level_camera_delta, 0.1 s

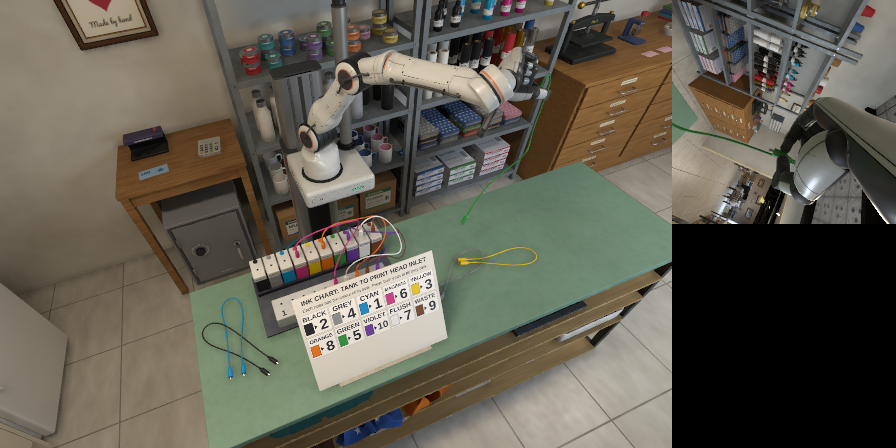R 525 526 967, 94 31 17, -18 1 98, 0, tips 24 52 155, 26 79 157, 9 64 89, -14 62 79, -32 59 72. Base. Camera 1960, -5 73 69, 100 7 0

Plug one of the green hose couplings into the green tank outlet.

R500500500t503512494i502488493m500500500r499500499l501500499
